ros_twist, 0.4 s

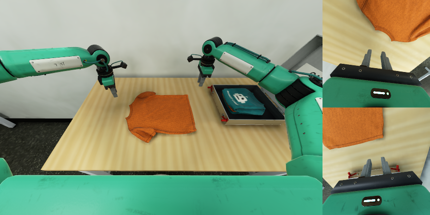R 682 -242 162, -1 0 -100, 100 -1 -1, 29. L 587 264 162, 0 0 -100, -94 -34 0, 29. Base. Head 0 50. Camera 133 0 580, 64 0 -77, 0 -100 0

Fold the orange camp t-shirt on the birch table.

right_twist: {linear: {x: 0.010, y: 0.011, z: -0.020}, angular: {x: 0.00, y: 0.00, z: 0.00}}
right_gripper: {position: 0.029}
left_twist: {linear: {x: 0.035, y: -0.036, z: -0.012}, angular: {x: 0.00, y: 0.00, z: -0.07}}
left_gripper: {position: 0.029}
cmd_vel: {linear: {x: 0.000, y: 0.000}, angular: {z: 0.000}}
head: {pan: 0.00, tilt: 0.00}
